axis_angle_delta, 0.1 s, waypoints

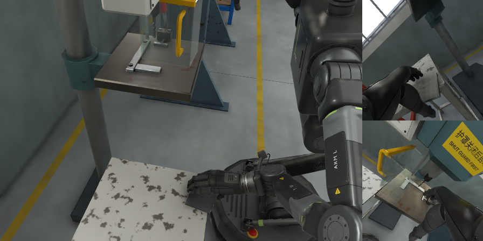R 369 -10 1120, 0 0 -100, 100 0 0, 96, tips 15 -12 123, 21 106 124, 4 106 125, -13 107 122, -28 104 102. L 311 292 653, 44 0 -90, -90 0 -44, 92, tips 15 7 124, 21 -100 126, 4 -101 126, -12 -100 122, -28 -100 105. Camera 327 809 1420, 11 -72 -68, -98 -19 5

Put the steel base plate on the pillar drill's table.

right position: 0.1 0.0 0.0; rotation: 0.97 -0.09 -0.21 0.1
left position: 0.2 0.4 -0.2; rotation: -0.45 -0.81 -0.37 0.3; gripper: 9.6; thumb: 0.0 0.5 -0.1; index: 0.0 -0.6 -0.1; middle: 0.0 -0.6 0.0; ring: 0.0 -0.6 0.0; little: 0.0 -0.4 -0.2
